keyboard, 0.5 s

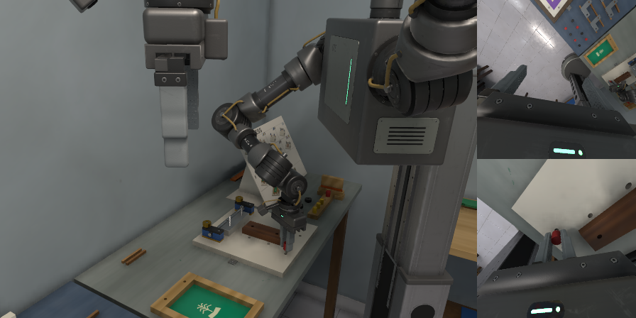R 157 652 984, 0 100 0, -50 0 87, 18. L -55 116 378, 0 100 0, -2 0 100, 110. Base. Camera 703, 1 36 93, 100 -2 0

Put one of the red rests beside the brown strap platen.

R> f6 x16
